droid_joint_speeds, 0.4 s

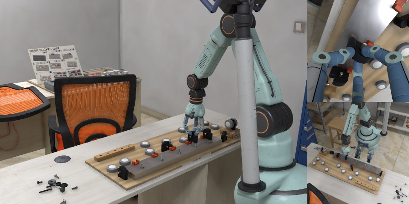R joints 8 15 123 2 31 -10, 374 -58 110, 3 -1 -100, 100 1 2, 15, tips 0 -14 146, 14 8 146, -14 8 146. Torso joints 214. Base. Camera -651 1129 748, 71 -64 -30, -67 -75 2

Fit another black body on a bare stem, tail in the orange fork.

[0.00, 0.06, 0.01, 0.00, -0.06, 0.00, 1.00, 0.000, 0.000, 0.000, 0.000, 0.000, 0.000, 0.000, 0.000, 0.000, 0.000, 0.000, 0.000, 0.000]
